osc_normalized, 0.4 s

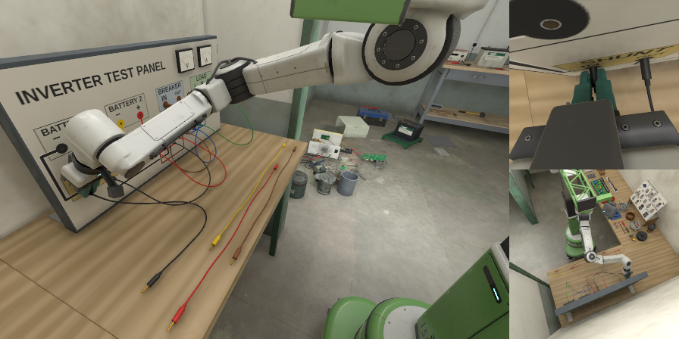R 945 230 122, 56 0 -83, 1 -100 0, 10. Base. Camera 388 475 518, 31 -76 -57, -91 -41 5

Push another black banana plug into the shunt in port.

[0.000, 0.000, 0.000, 0.000, 0.000, 0.000, 0.48, 0.000, 0.000, 0.000]
